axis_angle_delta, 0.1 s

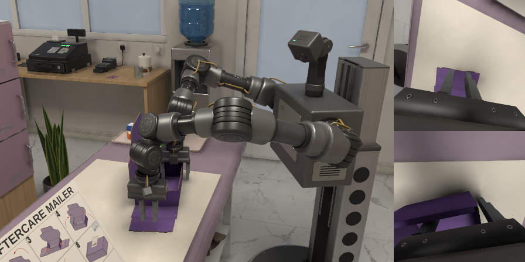R 525 -111 20, -2 -5 -100, -99 17 1, 85. L 632 241 71, -1 -1 -100, 97 -24 0, 25. Base. Camera 629 1265 736, -13 -93 -36, -99 13 1

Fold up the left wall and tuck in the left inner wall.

right position: 0.3 -0.5 -1.1; rotation: -0.35 0.85 -0.39 1.9; gripper: 8.6
left position: 0.3 0.0 -1.6; rotation: 0.94 -0.32 0.12 0.2
base: 0.0 0.0 0.0
